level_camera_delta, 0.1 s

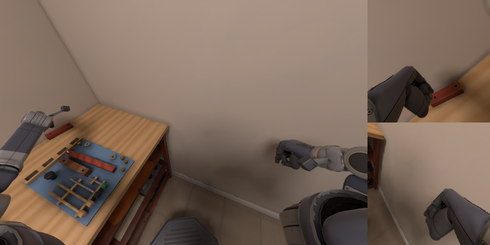R 365 440 223, 0 100 -1, -9 1 100, 0, tips 21 44 80, 17 48 124, 6 44 75, -10 40 66, -22 38 59. L -712 478 447, -34 91 23, 77 41 -49, 0, tips 22 -44 81, 17 -48 125, 6 -43 74, -10 -41 66, -22 -39 60. Base. Camera 573, 0 72 70, 100 0 0

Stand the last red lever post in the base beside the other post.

R500500500500500500500t500499500i500500500m500500499r500499501l500500500 L469521496505503508500t500500500i500500500m500499501r500501501l500500500 B500500500
